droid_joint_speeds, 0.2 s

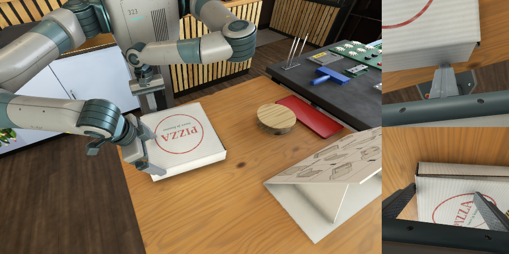R joints 82 48 -89 103 103 -74 154, 565 -183 74, -14 37 -92, -96 16 21, 128. L joints 85 -6 -101 124 -104 86 -58, 321 -112 37, 7 -1 -100, -16 -99 -1, 0. Torso joints 665. Base. Camera 952 -224 571, -63 28 -72, 46 89 -6

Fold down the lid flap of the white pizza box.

[0.00, -0.11, 0.03, -0.31, 0.30, -0.24, -0.14, 0.00, 0.17, -0.08, 0.05, 0.16, -0.11, 0.16, 0.22, 1.00, 0.000, 0.000, 0.000, 0.00]
